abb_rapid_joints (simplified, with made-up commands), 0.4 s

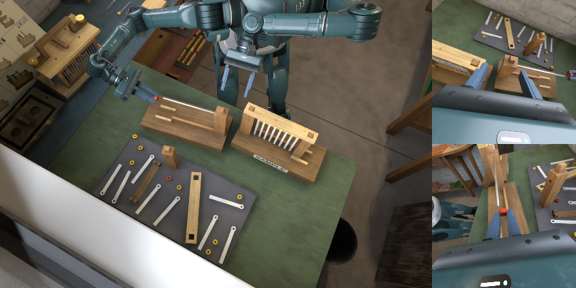R joints 125 130 -106 102 -49 95 -75, 247 -474 1021, 45 75 -49, 86 -51 1, 15. L joints 118 -11 -90 109 -115 78 -81, 327 -203 1101, 63 -40 -66, -52 -86 2, 68. Torso joints 384. Base. Camera 825 -390 1907, -37 10 -92, 22 98 1
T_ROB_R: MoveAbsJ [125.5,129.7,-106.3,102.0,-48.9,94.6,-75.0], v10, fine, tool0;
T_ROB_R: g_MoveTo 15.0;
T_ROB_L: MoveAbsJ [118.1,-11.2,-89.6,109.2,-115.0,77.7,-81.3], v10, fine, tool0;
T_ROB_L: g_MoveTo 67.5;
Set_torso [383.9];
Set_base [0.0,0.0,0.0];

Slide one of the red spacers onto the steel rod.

T_ROB_R: MoveAbsJ [125.1,130.5,-106.3,103.7,-49.1,93.8,-74.6], v20, fine, tool0;
T_ROB_R: g_MoveTo 0.0;
